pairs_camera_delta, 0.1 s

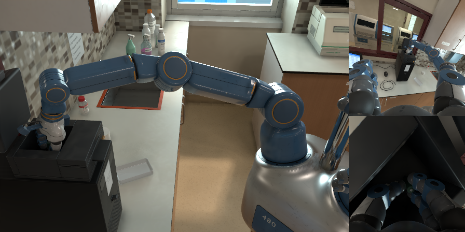R -368 84 926, -29 73 62, -59 -65 49, 2, tips 0 -14 115, 16 11 118, -16 11 118. L 278 40 496, -94 -15 31, 30 -81 51, 115, tips 0 72 116, 15 -71 117, -15 -71 117. Camera 1064, 0 -80 -60

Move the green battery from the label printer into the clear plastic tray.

R: position x=+0 y=-3 z=-2 rotation rx=+0.0 ry=-0.1 rz=+0.2 grip=-1 thumb thumb_x=+0 thumb_y=+1 thumb_z=+0 index index_x=+0 index_y=-2 index_z=+0 middle middle_x=+0 middle_y=-2 middle_z=+0 | L: position x=+0 y=+0 z=+0
